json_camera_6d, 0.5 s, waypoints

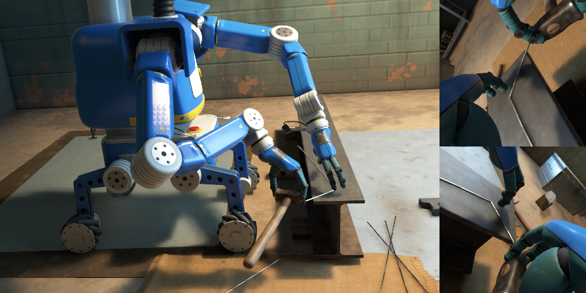R 187 130 1313, 9 96 28, 84 8 -53, 56, tips 13 12 124, 25 77 125, -1 89 126. L 322 89 1387, 31 87 39, -12 -37 92, 96, tips 15 36 106, 28 -123 111, 4 -130 108. Base. Camera 784, -8 -94 -33
{"right": {"position": [0.187, 0.130, 1.313], "rotation": [0.529, -0.283, 0.800, 0.844, 0.080, -0.530], "gripper": 0.056, "thumb": [0.013, 0.012, 0.124], "index": [0.025, 0.077, 0.125], "middle": [-0.001, 0.089, 0.126]}, "left": {"position": [0.322, 0.089, 1.387], "rotation": [-0.943, 0.334, 0.010, -0.121, -0.370, 0.921], "gripper": 0.096, "thumb": [0.015, 0.036, 0.106], "index": [0.028, -0.123, 0.111], "middle": [0.004, -0.130, 0.108]}, "base": [0.000, 0.000, 0.000]}

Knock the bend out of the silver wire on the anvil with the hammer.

{"right": {"position": [0.187, 0.129, 1.312], "rotation": [0.527, -0.282, 0.802, 0.846, 0.078, -0.528], "gripper": 0.041, "thumb": [0.018, 0.049, 0.116], "index": [0.020, 0.059, 0.121], "middle": [0.004, 0.073, 0.123]}, "left": {"position": [0.320, 0.089, 1.394], "rotation": [-0.943, 0.332, 0.008, -0.122, -0.368, 0.922], "gripper": 0.096, "thumb": [0.015, 0.036, 0.106], "index": [0.022, -0.129, 0.107], "middle": [0.004, -0.130, 0.109]}, "base": [0.000, -0.001, 0.001]}
